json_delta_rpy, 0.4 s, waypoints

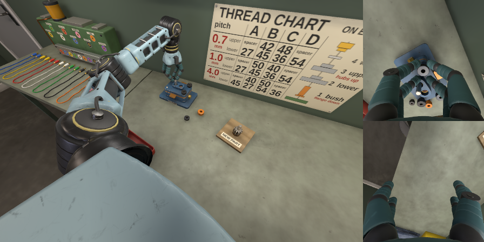R 376 -249 270, -1 0 -100, 66 75 -1, 112, tips 19 -66 131, 19 66 131, -19 66 131, -19 -66 131. L 490 531 93, 0 0 -100, 98 -20 0, 11, tips 19 14 132, 19 -13 131, -19 -13 131, -19 13 131. Base. Head 47 52. Camera 104 55 514, 42 44 -79, 73 -68 0

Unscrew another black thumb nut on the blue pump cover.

{"right": {"position": {"x": 0.0, "y": -0.1, "z": 0.0}, "index": {"index_x": 0.0, "index_y": -0.1, "index_z": 0.0}, "middle": {"middle_x": 0.0, "middle_y": -0.1, "middle_z": 0.0}, "ring": {"ring_x": 0.0, "ring_y": 0.1, "ring_z": 0.0}}, "left": {"position": {"x": 0.0, "y": 0.4, "z": -2.6}, "rotation": {"roll": 0.1, "pitch": -0.2, "yaw": -62.5}, "grip": 0.00, "thumb": {"thumb_x": 0.0, "thumb_y": -7.0, "thumb_z": 0.0}, "index": {"index_x": 0.0, "index_y": 6.0, "index_z": 0.0}, "middle": {"middle_x": 0.0, "middle_y": 5.0, "middle_z": 0.0}, "ring": {"ring_x": 0.0, "ring_y": -5.0, "ring_z": 0.0}}, "base": {"forward": 0.1, "left": 0.0, "turn_left": 0.0}}
